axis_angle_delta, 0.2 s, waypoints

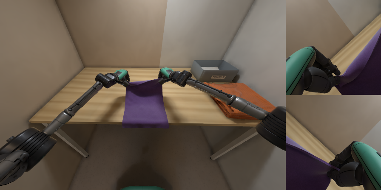R 714 -121 146, 49 16 -86, 81 28 52, 0, tips 15 44 124, 22 52 126, 3 49 126, -12 46 122, -27 48 109. L 710 109 135, 48 -18 -86, -80 31 -52, 0, tips 15 -39 125, 22 -55 127, 3 -49 127, -13 -47 122, -28 -49 109. Base. Head 0 34. Camera 142 0 505, 75 0 -66, 0 -100 0

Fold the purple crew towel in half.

right position: 0.4 0.0 -0.2; thumb: 0.6 4.0 -2.6; index: -0.4 -2.7 -1.4; middle: 0.2 -1.2 -0.7; ring: 0.0 0.1 0.0; little: 0.0 0.1 0.0
left position: 0.4 0.0 -0.1; rotation: 0.63 0.78 0.01 0.9; thumb: 0.7 -4.4 -2.7; index: -0.3 2.8 -1.5; middle: 0.3 1.5 -1.0; ring: 0.0 0.0 0.0; little: 0.0 0.0 0.0
base: 0.0 0.0 0.0
